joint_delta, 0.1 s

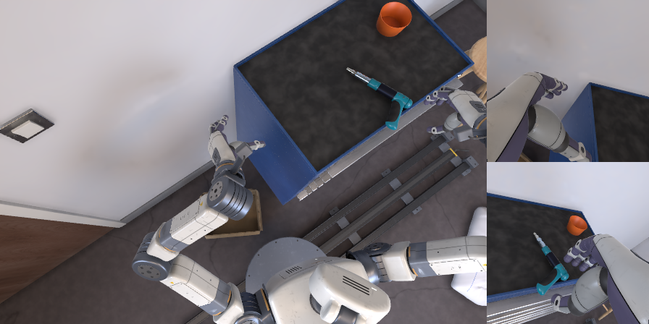R joints 12 136 30 81 123 -87 36, 404 -391 1182, 18 14 -97, 93 -35 13, 56, tips 15 13 124, 21 83 126, 4 86 125, -12 83 122, -28 85 109. L joints 124 31 -61 89 80 -97 115, 526 71 1171, 37 -70 -61, -82 -55 13, 96, tips 15 12 123, 21 -106 124, 4 -106 125, -13 -107 122, -28 -104 102. Torso joints 393. Base. Camera 273 160 1924, 23 -8 -97, -34 -94 0

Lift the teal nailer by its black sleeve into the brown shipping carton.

R499474456572439589616480t501521497i500487499m500491499r500498500l500497500 B500500500
